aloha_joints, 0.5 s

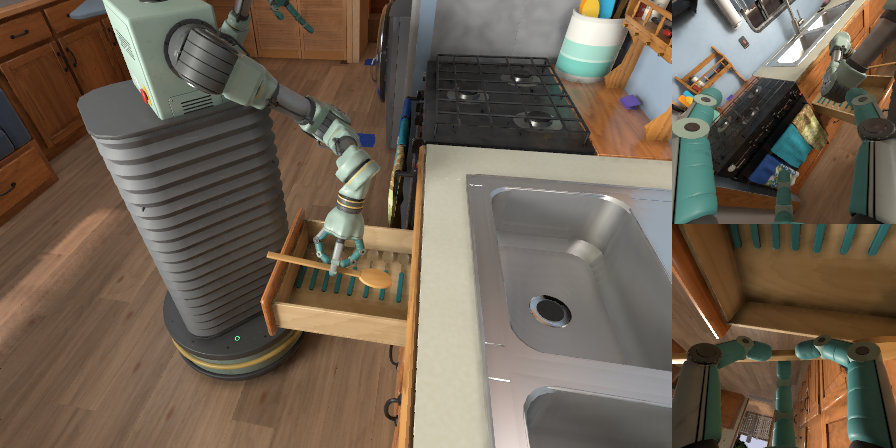R joints 52 -7 98 123 81 101 106, 143 -492 736, -38 -13 -92, 30 -95 1, 25, tips 0 -23 133, 21 10 133, -13 8 147. L joints 50 35 -12 125 -109 93 -127, 429 79 1138, 18 -93 -31, -98 -18 -2, 142, tips 0 82 147, 71 -41 147, -71 -41 147. Torso joints 329. Camera -178 -1016 1419, 40 63 -67, 83 -56 -3
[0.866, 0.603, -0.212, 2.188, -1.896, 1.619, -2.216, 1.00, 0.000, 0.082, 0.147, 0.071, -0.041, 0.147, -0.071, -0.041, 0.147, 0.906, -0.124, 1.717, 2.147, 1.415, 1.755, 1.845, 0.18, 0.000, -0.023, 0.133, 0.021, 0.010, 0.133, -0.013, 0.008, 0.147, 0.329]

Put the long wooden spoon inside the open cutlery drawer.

[0.866, 0.603, -0.212, 2.188, -1.896, 1.619, -2.217, 1.00, 0.000, 0.082, 0.147, 0.071, -0.041, 0.147, -0.071, -0.041, 0.147, 0.812, -0.100, 1.690, 1.877, 1.376, 1.729, 2.086, 0.07, 0.000, -0.022, 0.133, 0.019, 0.012, 0.132, -0.003, 0.002, 0.142, 0.329]
